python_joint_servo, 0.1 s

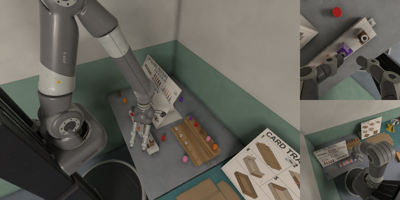R joints -2 18 -22 143 3 26 117, 348 -113 120, -6 -3 -100, -88 -48 7, 25, tips 0 -25 176, 30 119 162, 0 23 178, -30 119 162. Torso joints 807. Base. Camera 47 -483 831, 47 51 -72, 71 -70 -3
arm.servo_j([-0.042, 0.318, -0.387, 2.498, 0.056, 0.461, 2.038])
arm.gripper.move(0.025)
arm.move_thumb(0.000, -0.025, 0.176)
arm.move_index(0.030, 0.119, 0.162)
arm.move_middle(0.000, 0.023, 0.178)
arm.move_ring(-0.030, 0.119, 0.162)
torso.move(0.807)
base.move(0.000, 0.000, 0.000)

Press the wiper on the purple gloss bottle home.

arm.servo_j([-0.019, 0.322, -0.385, 2.512, 0.066, 0.440, 2.018])
arm.move_index(0.030, 0.124, 0.158)
arm.move_ring(-0.030, 0.124, 0.158)
